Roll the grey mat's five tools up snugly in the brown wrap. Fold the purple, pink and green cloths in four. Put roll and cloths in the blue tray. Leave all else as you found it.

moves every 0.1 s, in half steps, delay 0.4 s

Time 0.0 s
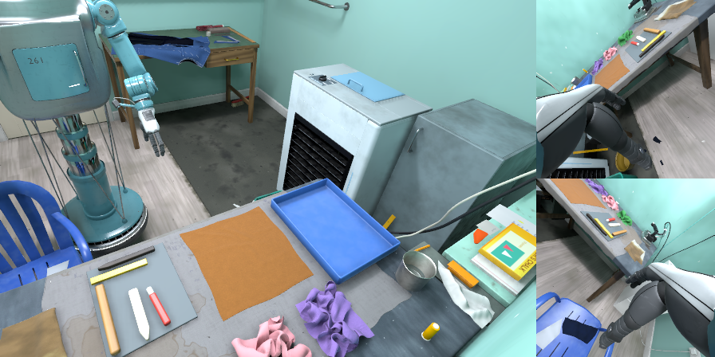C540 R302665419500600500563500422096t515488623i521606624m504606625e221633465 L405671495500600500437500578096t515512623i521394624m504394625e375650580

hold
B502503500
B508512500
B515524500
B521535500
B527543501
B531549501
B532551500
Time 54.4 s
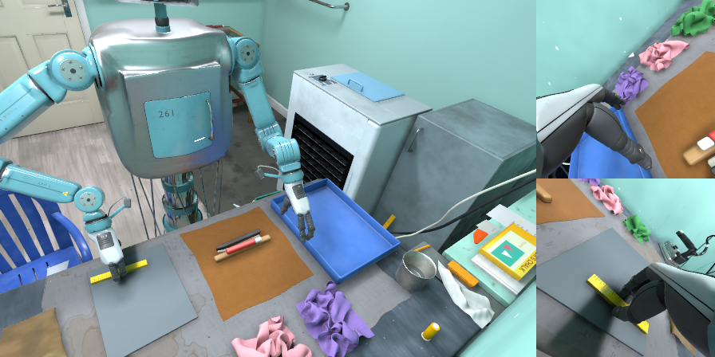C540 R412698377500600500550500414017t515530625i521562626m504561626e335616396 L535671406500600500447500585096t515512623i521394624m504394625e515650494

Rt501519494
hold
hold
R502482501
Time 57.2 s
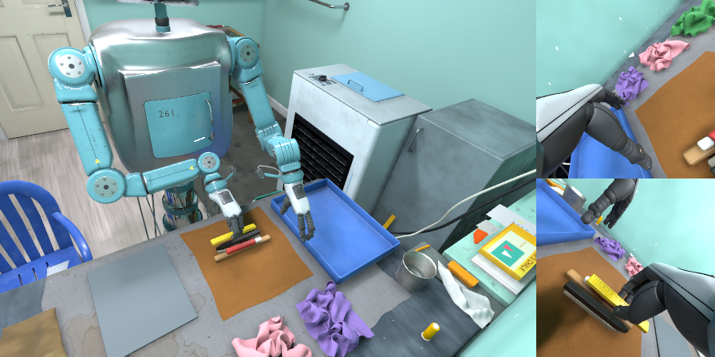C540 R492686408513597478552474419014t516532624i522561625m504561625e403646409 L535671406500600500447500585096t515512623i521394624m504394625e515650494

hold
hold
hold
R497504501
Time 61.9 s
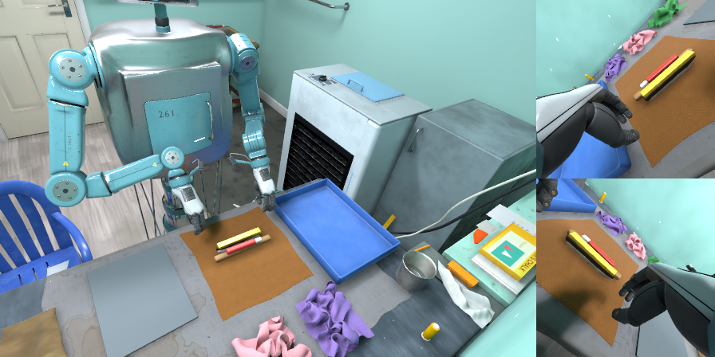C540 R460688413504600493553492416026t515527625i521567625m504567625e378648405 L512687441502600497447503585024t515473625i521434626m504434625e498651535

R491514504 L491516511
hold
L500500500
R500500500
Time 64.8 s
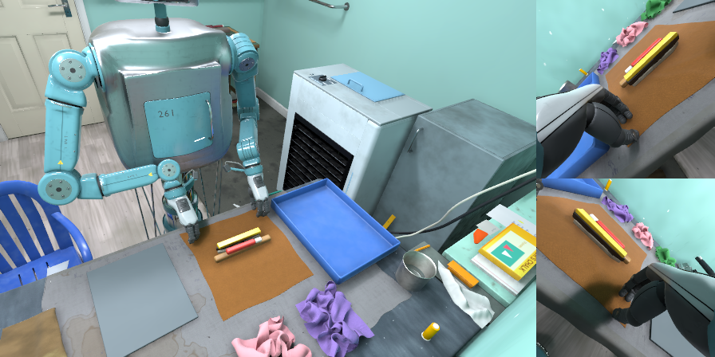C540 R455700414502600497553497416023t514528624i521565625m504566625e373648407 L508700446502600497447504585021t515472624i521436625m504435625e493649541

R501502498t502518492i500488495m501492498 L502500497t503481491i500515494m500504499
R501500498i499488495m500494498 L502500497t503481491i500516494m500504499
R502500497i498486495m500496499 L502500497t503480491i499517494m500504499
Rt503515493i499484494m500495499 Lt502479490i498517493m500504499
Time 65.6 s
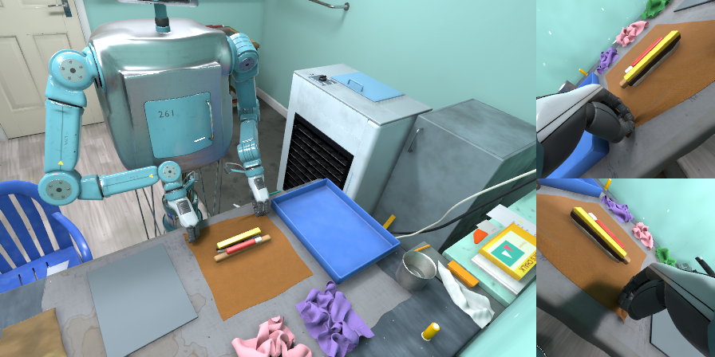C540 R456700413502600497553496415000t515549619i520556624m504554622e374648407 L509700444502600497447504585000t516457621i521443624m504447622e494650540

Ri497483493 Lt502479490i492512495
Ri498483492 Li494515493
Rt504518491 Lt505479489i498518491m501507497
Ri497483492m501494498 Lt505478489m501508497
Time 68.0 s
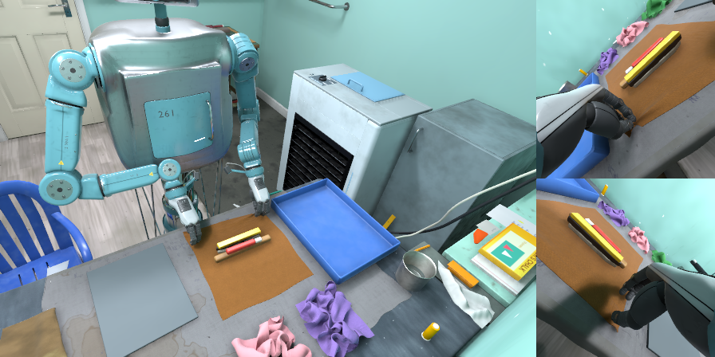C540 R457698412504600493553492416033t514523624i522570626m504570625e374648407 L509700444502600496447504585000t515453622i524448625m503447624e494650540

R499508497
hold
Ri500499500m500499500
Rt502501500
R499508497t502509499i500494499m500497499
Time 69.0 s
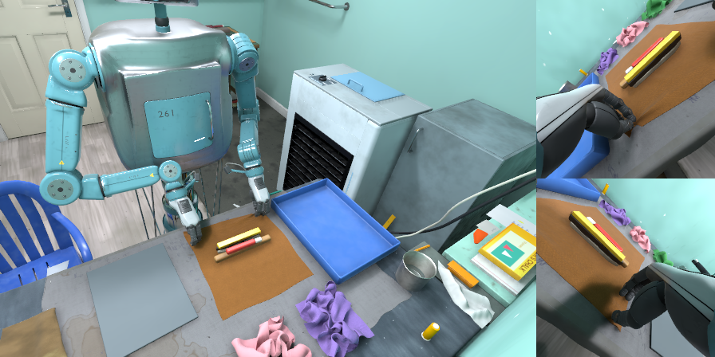C540 R457699412504600493553492416028t514524624i521566625m504569625e374648407 L509700444502600496447504585000t515453622i524448625m503447624e494650540

R500508496t501501500i500501500m500499500
Rt502514497i500493498m500495498
Rt501504500i500499500m500499500
Rt502509498i500496499m500498499
Rt501497501i500503501m500501501
Rt501500500i500501500
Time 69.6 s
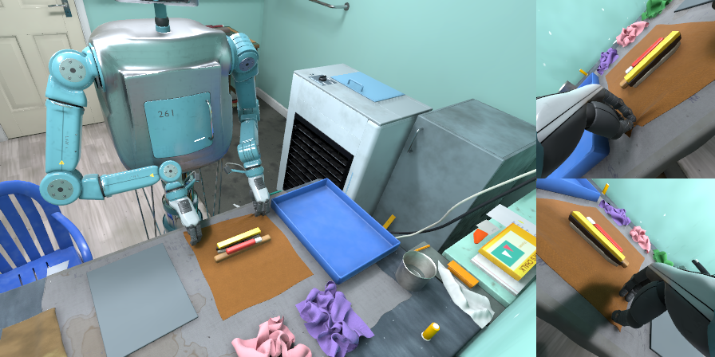C540 R457699412504600494553492416028t514524624i521567625m504567625e374648407 L509700444502600496447504585000t515453622i524448625m503447624e494650540

R500506496t502510498i500495499m500497499
Rt503522493i499486496m500492497
Rt501498501i500503501m500500501
R501504498t499494502i500504502m500502501
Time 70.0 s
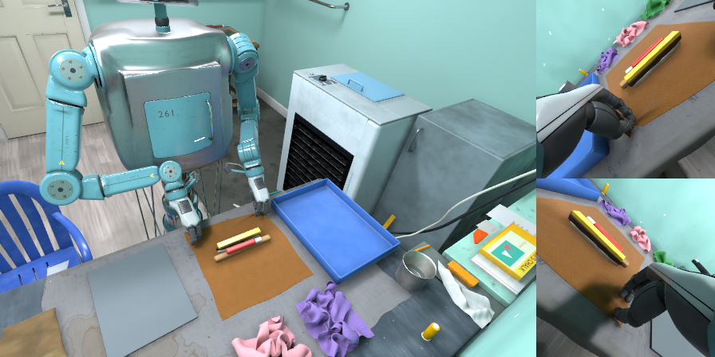C540 R457700412504600493553492416021t514529623i521564625m504565625e374648407 L509700444502600496447504585000t515453622i524448625m503447624e494650540

Rt499488504i501507503 Li495518491
Ri500501501m500500501
R497504501500500500500t500495502i500499500
R497504501t501507498i500491497m500495499 Li496519491
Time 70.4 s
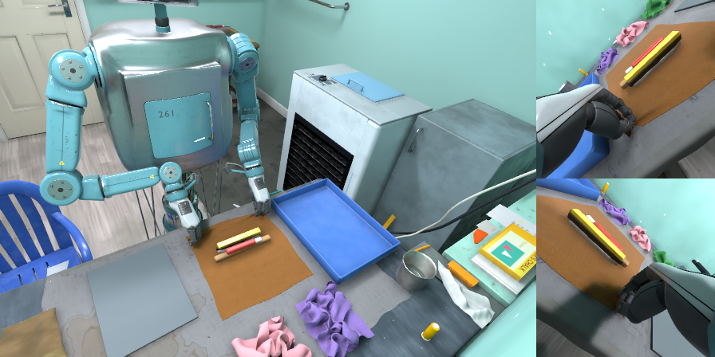C540 R457700411504600493553492416007t516538621i521560624m504561624e374648407 L509700444502600497447504585000t515453622i524448625m503448624e494650540

Rt502518494i499484495m500492497 Lm502509496
R501504498t503526488i499481492m501490495
Rt502521490m501492497
R501502498t503521490i499485493 Lt505476487
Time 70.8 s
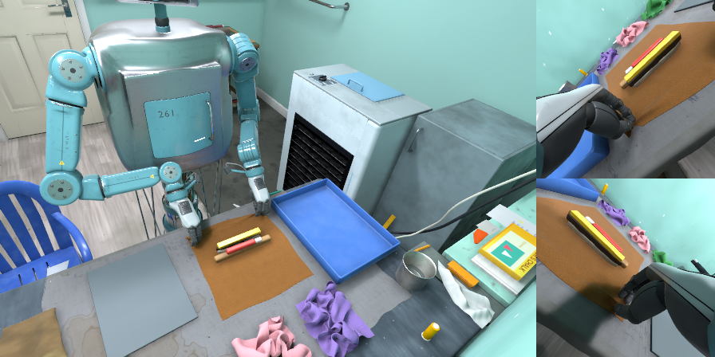C540 R457700411505600493553491416011t516536623i521562625m504562626e374648407 L509700444502600496447504585000t514453622i523447625m503447624e494650540

R501502498m500495498
Ri499484493m500494497
R500502496t504521490i500483493
Rt504521490
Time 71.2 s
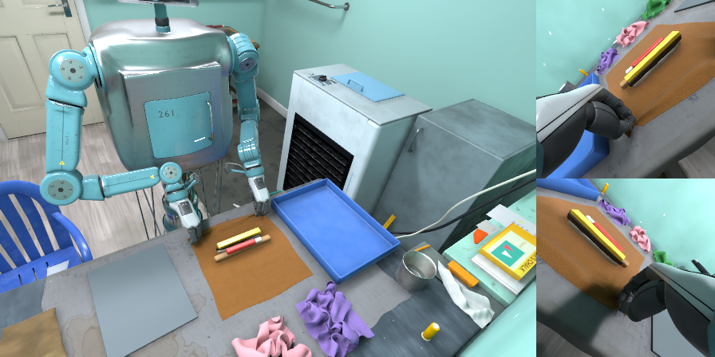C540 R457700411504600493553492416000t516543621i521555623m505555623e374648407 L509700444502600496447504585000t514454622i523448625m504448624e494650540

Ri502482493m500493498
hold
R500502500t505522489i502482492m500493497
Rt504524489i501481492m500493497
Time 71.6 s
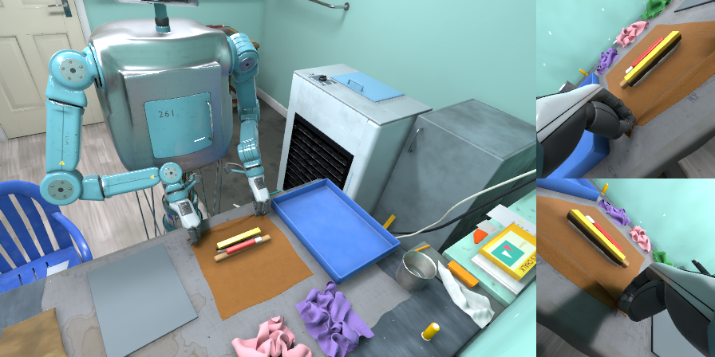C540 R458700411505600493553491416000t514544621i517556624m505555623e374648407 L509700444502600496447504585000t514454622i523448625m504448624e494650540

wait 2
Ri500480491m501492496
Rt505524488
R501494498t504524488m500491496e502496492 L503494499498500499500
R501482498e504494489 L505482496493500496500
R503474495 L508474491
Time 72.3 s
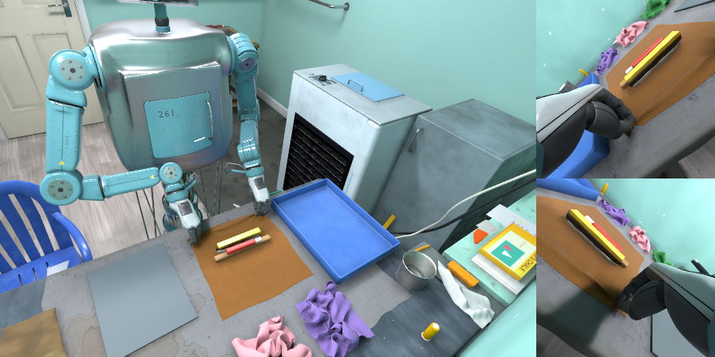C540 R458700411504600492553491416000t514544622i520555625m504554624e374648407 L509700444502600496447504585000t514454622i523448625m504448624e494650540

R504470493502500501500t503525487 L509470489
R507470488503500502500 L510470487502500501500
R508470486505500503500 L508470486505500503500e523506479
R509472484509500505500 L509472484507500504500
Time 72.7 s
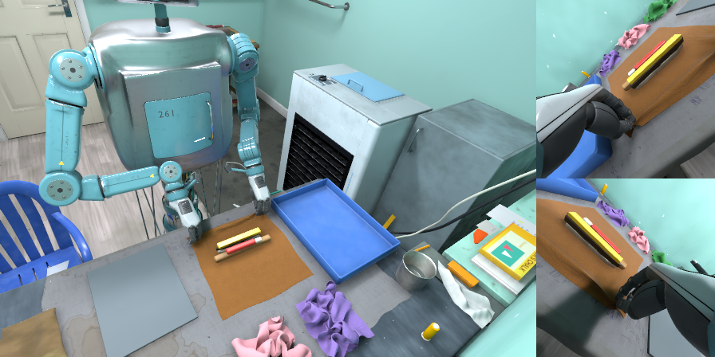C540 R458698410504600493553492416000t516544622i524553625m503552623e375647406 L510698444503600494447507584000t514454622i523448625m504448624e494650540

R512472484509500505500 L510474483509500505500
R514474480509500508500 L513476482510500506500
R514478478509500508500 L514476480510500506500
R515480477512500507500 L514478478512500507500
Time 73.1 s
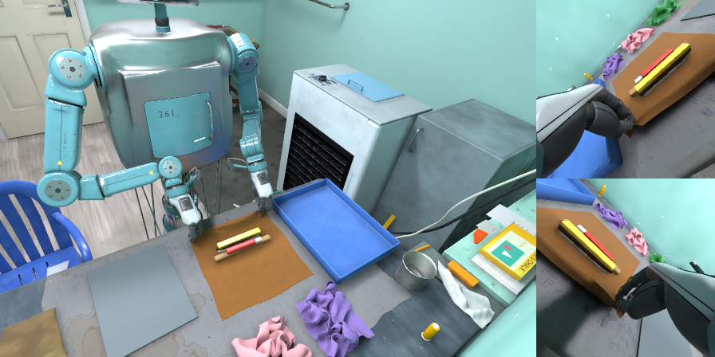C540 R459692408503600496553495415000t516544622i524553625m503552623e376646403 L512691441502600496447505585000t514454622i523448625m504448624e497651537

R515482477512500507500 L514482476511500509500
R516484475512500507500 L517486473513500510500
R517488473513500510500 L518488471514500508500
R517492470513500510500e525482480 L518492471514500508500
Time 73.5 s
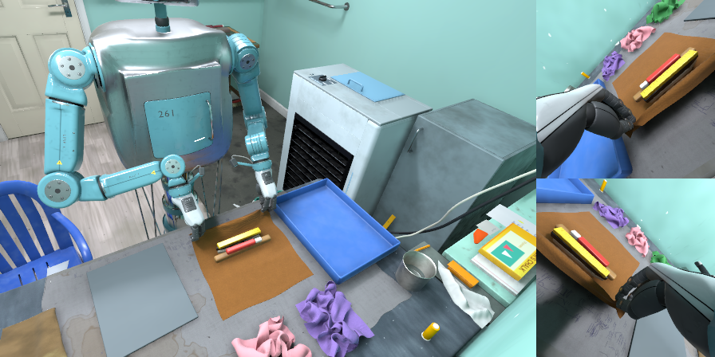C540 R462687404498600503553504415000t517544622i524553625m503552623e379644400 L514686437498600503447497585000t514454622i523448625m504448624e501653529

R518494469514500508500 L518496471514500508500
R519496470516500509500 L519496470515500511500
R518498471516500509500 L519498470515500511500
R519502470516500509500 L519502470516500509500
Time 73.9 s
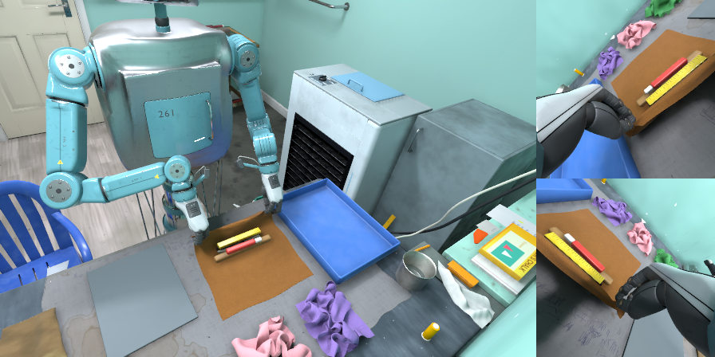C540 R465683399492599512553515416000t517544622i524553625m503552623e384642397 L517683432492599513447485584000t514454622i523448625m504448625e506654517

R518508471515500511500 L518506471516500509500
R517512473515500511500 L516512475515500511500
R515516477513500510500 L515516477515500511500
R509512484510500506500 L509512484510500506500
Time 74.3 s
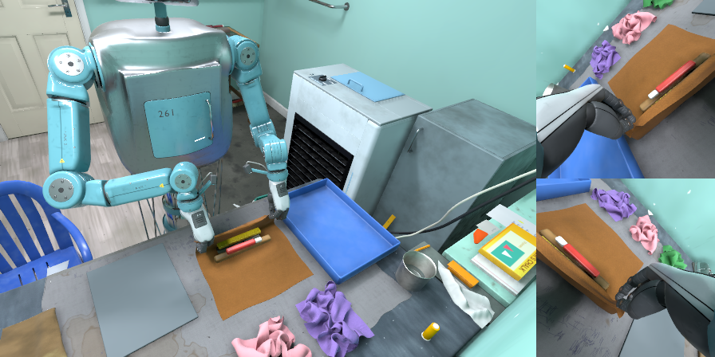C540 R468683393485596523551528419000t517544622i524553625m503552623e389638393 L521683426485596523449472581000t514453622i523448625m504447625e510654504

hold
L500500500i496519490
hold
hold
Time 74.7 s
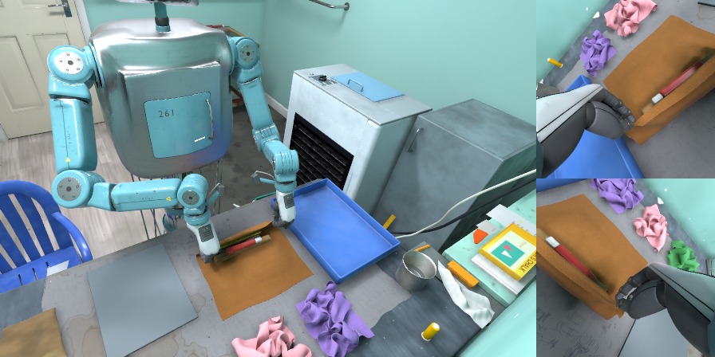C540 R472685388478592533549540422000t517545622i524553625m503552623e396636392 L524685421478592534452460578000t514453622i523448625m504447625e512651493

R504506493503502502500 L505506496503500502500
R508514486508502507500 L509514489509500505500
R512520484509500508500 L510520483509500508500
R511522485509500505500 L510522483508500507500e515488477
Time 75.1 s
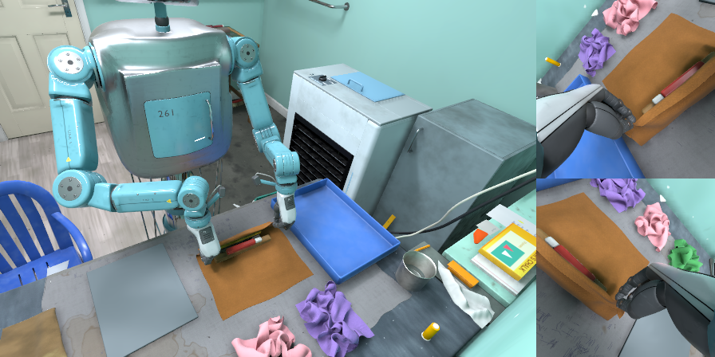C540 R472685388478591535549541423000t517545622i524553625m503552623e397636392 L524685421479591535451459577000t514453622i523448625m504447625e513651492

R507520488505500503500m502493497 L508522486507500504500e519488483
R506520490503500502500 L508520491e516490488
R505522491 L507520492502500501500e508492493
R504522493502500501500 L506520494502500501500e504496493
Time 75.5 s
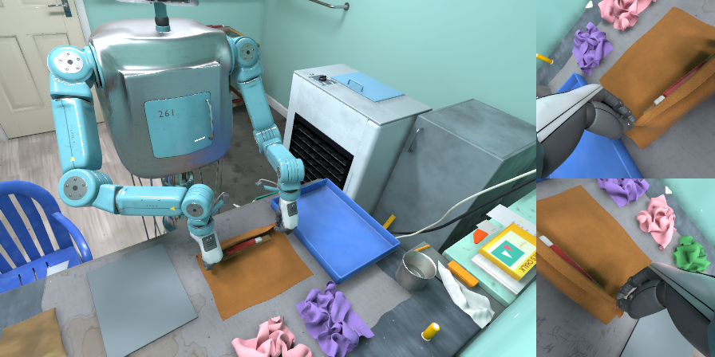C540 R473688386475589539547546425000t517545622i524553625m503552623e400635392 L525688419476589539453454575000t514453622i523448625m504447625e514649488

R502516497 L503516495
hold
hold
L500500500
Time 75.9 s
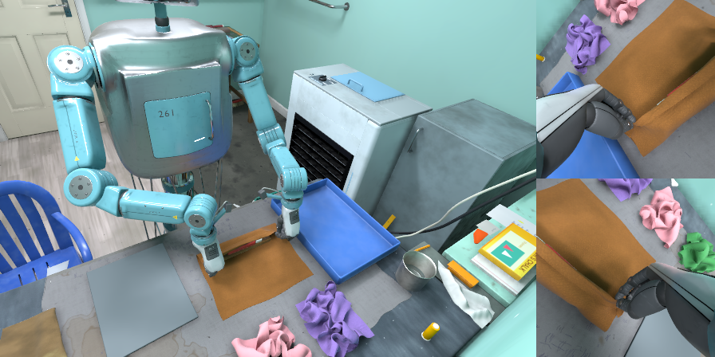C540 R474692383474587542546549426000t517545622i525553625m505552624e403635393 L527692416474587542454450574000t514453622i523448625m504447625e517647485

hold
hold
Rt501520490i495485493m500495497 Lt504482490i497515492m500506496
Rt500502498i497497498m499506500 Lt502499498i498501498m500496499
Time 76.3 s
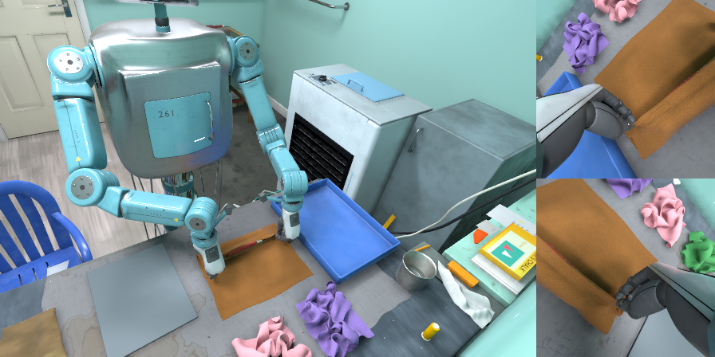C540 R475694383473587542546550426000t517545622i525553625m505552624e404635393 L527694416474587543454450573000t514453622i523448625m504447625e517647484

Rt499483502i498512500m499516501 Lt500519502i498487500m500485500
Rt500478502i499517500m499517501 Lt500525503i497481501m500483501
Rt500477502i499518500m500514501 Lt501528504i498481501m501484501
Rt500489501i499509501m500506501 Lt500513501i498491500m500493500
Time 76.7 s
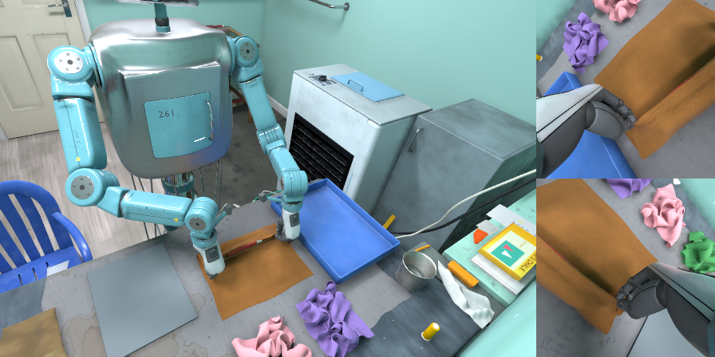C540 R475694383473587542546550426000t516545622i523554625m505552624e404635393 L527694416474587542454450573000t516453621i526448625m504447624e517647484

Rt500497501 Lt500503500m500498500
Li499501500
Rt500501500i500499500
hold
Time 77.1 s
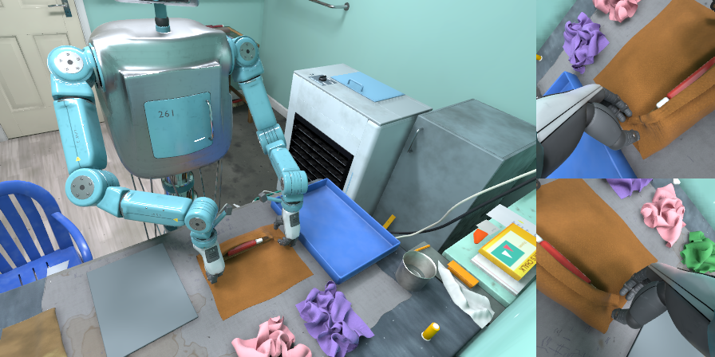C540 R475694383473587542546550426033t515523624i521571625m504571625e404635393 L527694416474587542454450573034t515478624i522428625m504428625e517647484

hold
hold
R501498498493500496500 L503498499493500496500
R501494498486500492500 L504494497486500492500
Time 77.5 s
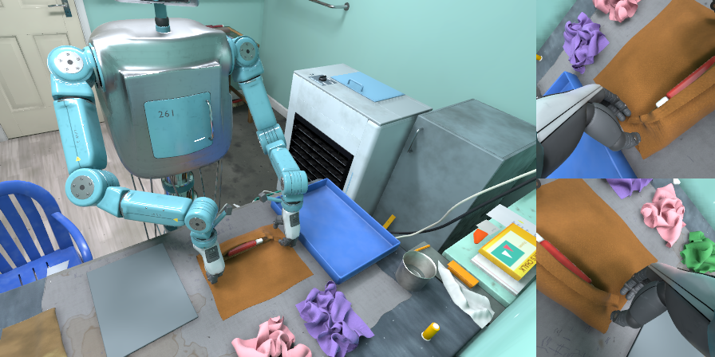C540 R475694383473587542546550426034t515522624i521572626m504572626e404635393 L527694416474587542454450573035t515478624i521428625m504428625e517647484

R499494497480500486500 L505494498480500486500
R501492498475500484500 L506494497475500484500
R498494499473500483500 L506494497473500483500
R500496500471500482500 L507494495471500482500
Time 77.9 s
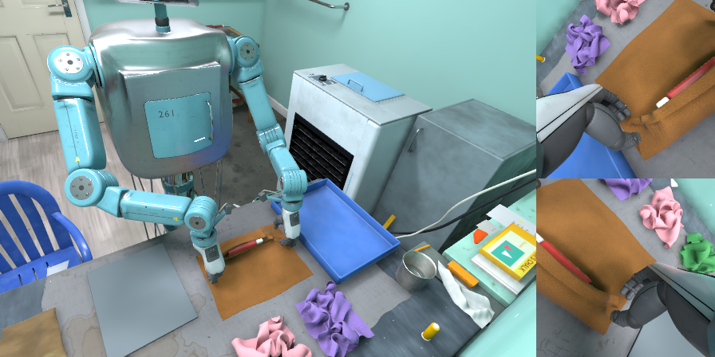C540 R475694383475589539547547425034t515522624i521571626m504572626e403635393 L528694415475588540453453575035t515478624i521428625m504428625e517647485

R500498500471500482500e468510505 L506498497470500481500
R501500498470500481500 L504500497469500482500
R501502498470500481500 L505500498471500482500
R500502500470500483500 L504502497471500482500
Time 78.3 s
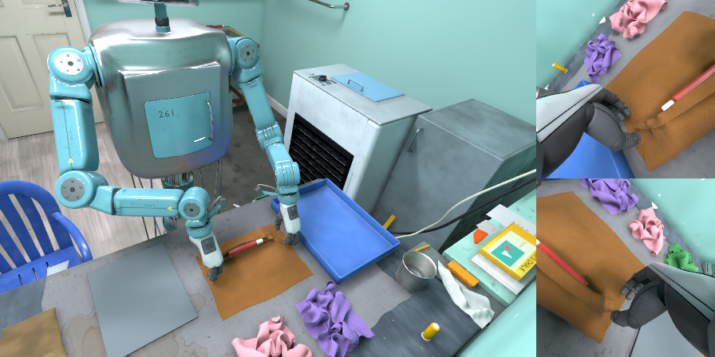C540 R475693382486596522551526418034t515522624i521571626m504572626e397638394 L530693414486596523449473582035t515478624i521428625m504428625e515650493

R502504501470500483500 L503504499471500482500
R501506503473500483500 L503506499471500482500
R499508502477498485500 L501508498475500484500
R500510500482498487500 L501510498481500489500
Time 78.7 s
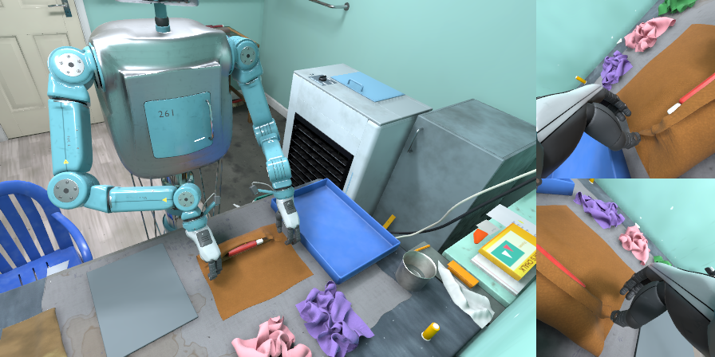C540 R476693381498600503553504415034t515522624i521571626m504572626e390640395 L531693413498600504447496585035t515478624i521428625m504428625e513653504

R501510498488500493500 L501512498490500494500
R500512500 L502514501495500497500
R500512500498500499500 L500512500
R500510500 L500512500
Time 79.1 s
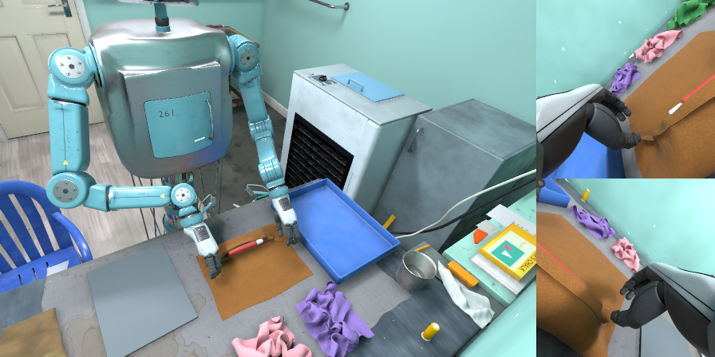C540 R476694380511598482552479417034t515522624i521571626m504572626e386644399 L532694411512598482448522583035t515478624i521428625m504428625e508654513

R500510500e502498497 L500512500
R500510500 L500510500
L500506500
hold
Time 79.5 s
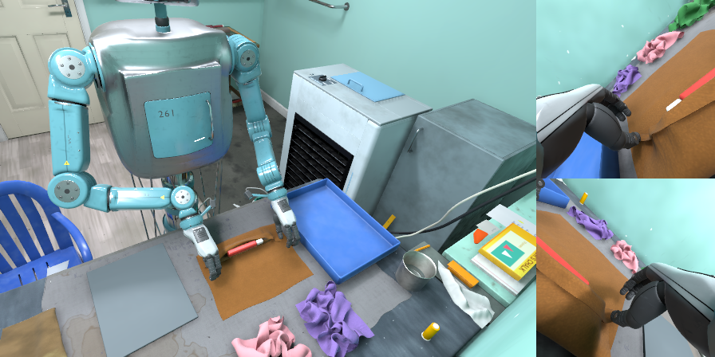C540 R477696380513597478552474418034t515522624i521571626m504572626e385645401 L532696411514597478449526582035t515478624i521428625m504428625e505655514

hold
hold
R500504500 L500502500
R501504498 L501504498
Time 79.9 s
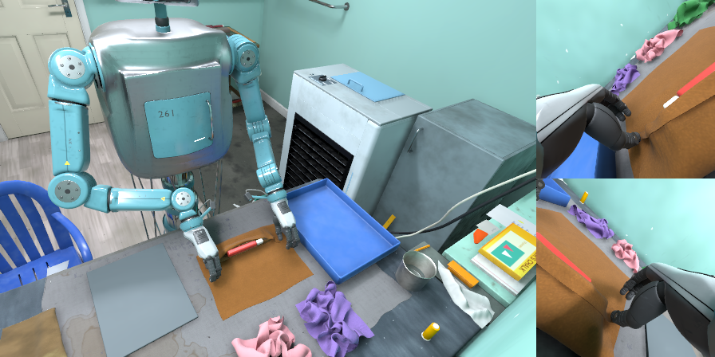C540 R477698380513597478552474418034t515522624i521571626m504572626e385645401 L532698411514597478449526582035t515478624i521428625m504428625e505655514

R503504495 L502504497t500499501
R506504490 L503502495
R507504488 L505504496
R506504485 L506504494
R506504485 L506504494
R506504485 L506504494
R506504485 L506504494
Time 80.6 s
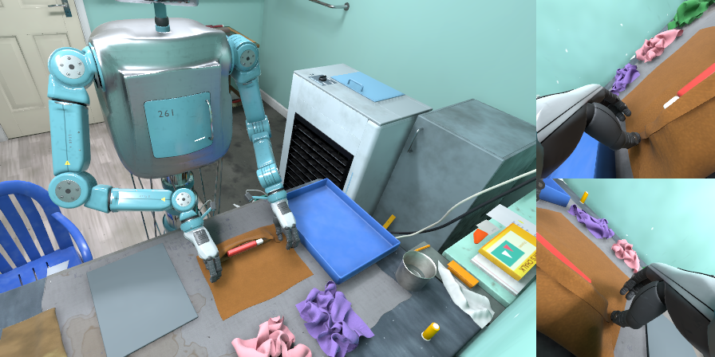C540 R477698379514597478552474418034t515522624i521571626m504572626e386645401 L532698411513597478449526582035t515478625i521428625m504428625e505655514

R504504484 L506504494t500499499
R504504484 L506504494
R506504485 L506504494
R506504485t499502501 L506502494
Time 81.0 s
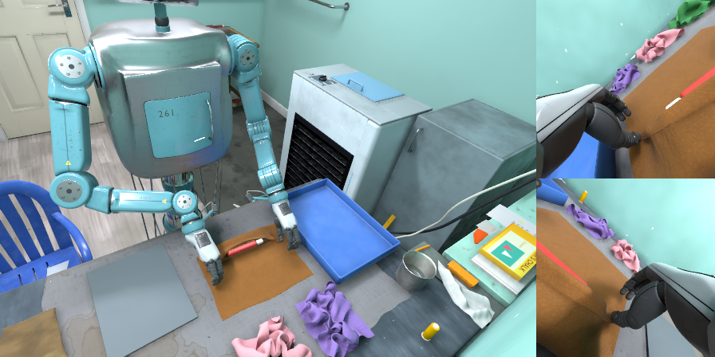C540 R478698377513597479552475418035t515521624i521571626m504572626e387644400 L533698410513597478449525582035t515478625i521428625m504428625e506655513

R505504487 L506502494
R503506490
Rt500503500
Rt500503499
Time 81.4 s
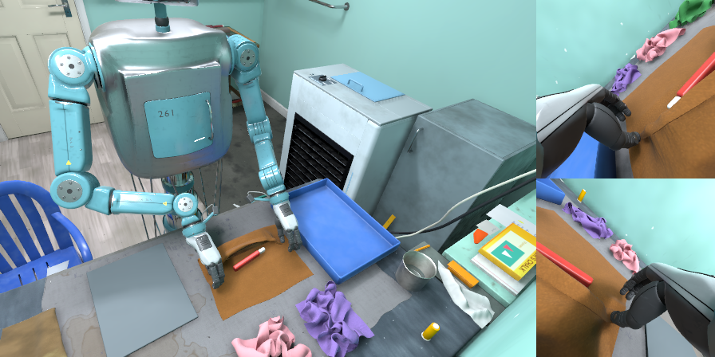C540 R480698375513597479552475418035t515521624i521571626m504572626e388644399 L534698409513597479449525582034t515478624i521428625m504428625e506655512

hold
Rt500503499
hold
hold
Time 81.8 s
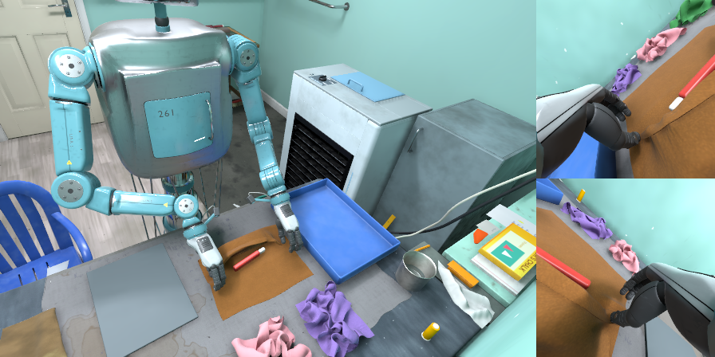C540 R480698373513597479552475418035t515521625i521571626m504572626e389643399 L535698408513597478449525582034t515478624i521428625m504428625e506655511

R499502497i500499500m500499500 L501500498
R499490497500498500500t500503500i500498500 L501490498500502500500
R500478496500496500500t501512497i500492498m500495498 L501476498500506500500t501492499i500505499m500502500
R503470495502494501500t500502499i500497499m500498499 L500468496502508501500t500499500i500502500
R503472495502492501500t501510498i500492499m500495499 L500470496502508501500t500496500i500503500
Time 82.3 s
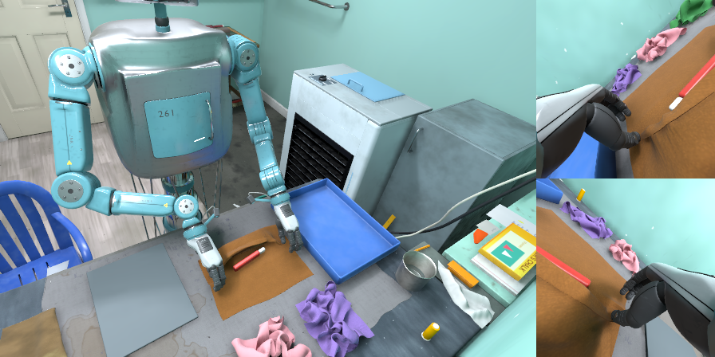C540 R480698373513597479552475418033t515523624i521571626m504572626e389643399 L535698408513597478449525582034t515477624i521428625m504428625e506655511

R505478491503486502500t499495502i500502501m500500501e491480475 L503478490503514502500t501485497i500510498m500506499
R507486488503478502500t500502500i500499500m500499500e493474468 L504486484505522503500t499500500i500501500m500501500
R510492483504472505500t499494502i500504501m500501501 L510492478505528503500t500492498i500506499m500504499
R513494477504468505500t500496501 L513494473505532503500t499508502i500495502m500499501
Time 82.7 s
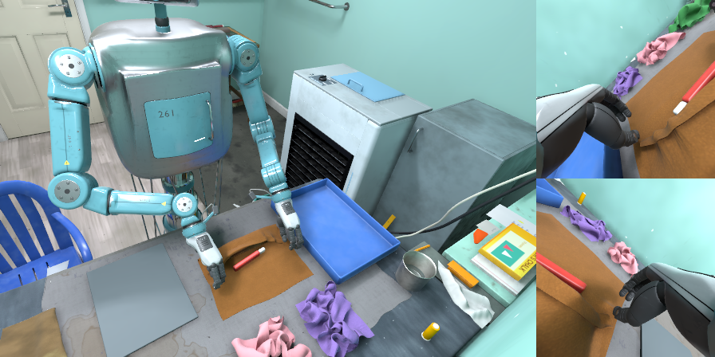C540 R480694372514597479554475419021t516531623i521566624m504568624e388642397 L535694408512597479451525584028t516473624i521431625m504430625e509654511

R516494472504466505500 L517494470506534501500i500496501
R517496470504464505500t500498500 L518494469506536501500
R517496470504464505500 L518496469505536503500
R517496470504466505500 L519498467505534503500
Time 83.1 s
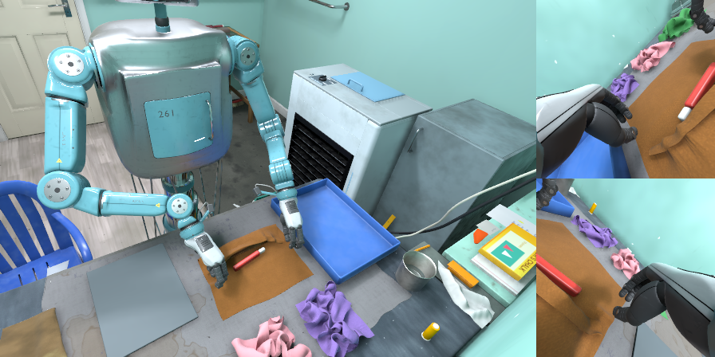C540 R482691371514597483563478426021t515530624i521565625m504567625e386637392 L535691405509598480461522590019t516468623i521436624m504433625e518650509

R517498470504466505500 L520498465504534500500
R518498471504466505500 L520498465504534500500
R518500471504466505500 L519500467506532501500
R516502475502470505500e548444476 L515502469506530501500
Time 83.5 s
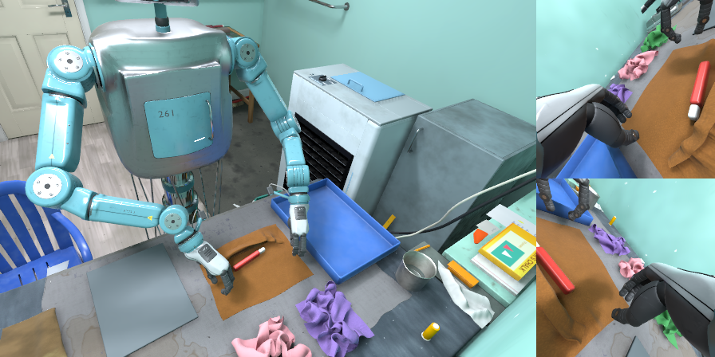C540 R485690365514599490583483446027t515526625i521568626m504568626e387630384 L539690398502599483488517598026t515474625i521432625m504432625e531642502

R513510477502476505500e545460489 L510510474504526500500
R510520483502480505500e542484503 L508520477503520499500
R508526486501484503500e537506512 L507526483504516497500
R509524489501488503500e530514517 L506524485504514497500
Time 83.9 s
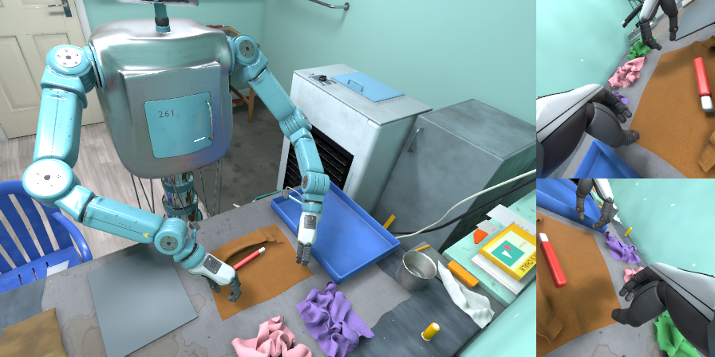C540 R489690359512599496594488468027t515526625i521568626m504568626e394619378 L543690391499599487512513598027t515474625i521432625m504432625e537634491

R505514496502492501500e519512511 L505514491
L502504497
L500500500500500500500
hold
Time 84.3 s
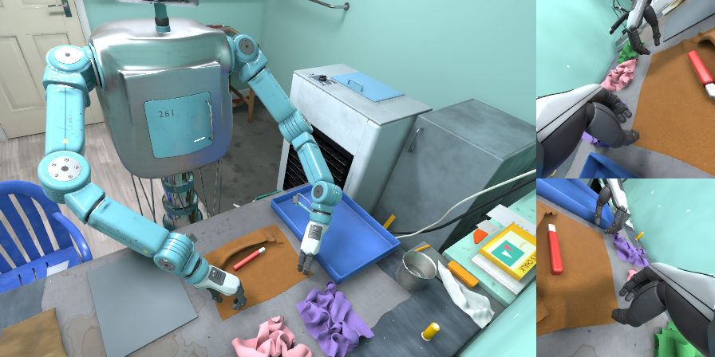C540 R491693354509600498598491483027t515526625i521568626m504568626e403615378 L545693386497600491527510596027t515474625i521432625m504432625e536631480

R500502500
hold
L499502502
R498506503 L500508504
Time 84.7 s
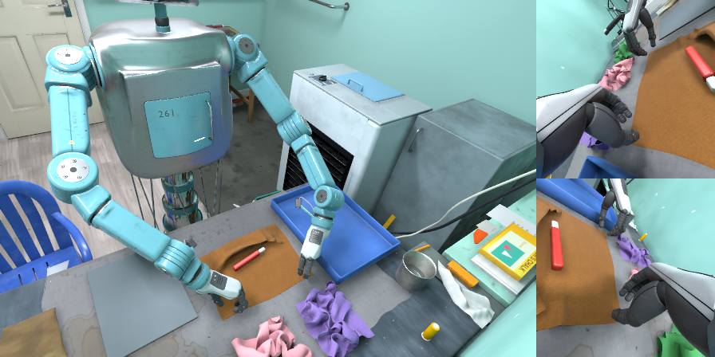C540 R492695354509600499599491486027t515526625i521568626m504568626e405616379 L546695385497600492531509595027t515474625i521432625m504432625e534630476

R495512504 L498514508
R495516504 L499516506
R497516501 L500514504
R500514500 L499512502
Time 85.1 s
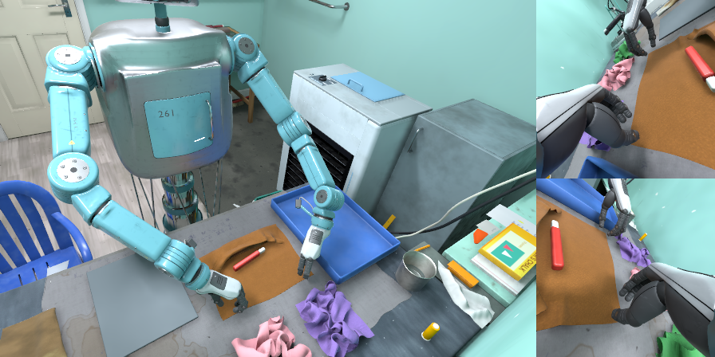C540 R492695354509600499599491486027t515526625i521568626m504568626e405616379 L546695385497600492531509595027t515474625i521432625m504432625e534630476

R500510500 L500510500
R499510502 L500508500
R500508500 L500508500
R500508500
